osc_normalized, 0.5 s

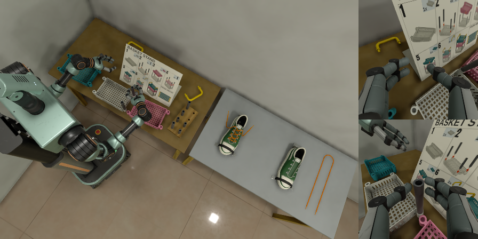R 502 -25 167, 32 88 -35, 94 -34 1, 24, tips 0 -21 145, 12 20 147, -12 21 146. L 519 182 191, 72 -26 -64, -34 -94 0, 34, tips 0 26 145, 12 -25 146, -12 -25 147. Base. Camera 182 -588 1607, 26 13 -96, 70 -70 9

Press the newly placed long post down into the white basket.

[-0.081, 0.033, 0.246, 0.000, 0.000, 0.000, 0.61, 0.000, 0.000, 0.000, 0.000, 0.000, 0.000, 0.000, 0.000, 0.000, 0.000, 0.000, 0.000, 0.000, 0.000, 0.000, 0.47, 0.000, 0.000, 0.000, 0.000, 0.000, 0.000, 0.000, 0.000, 0.000, 0.000, 0.000, 0.000]
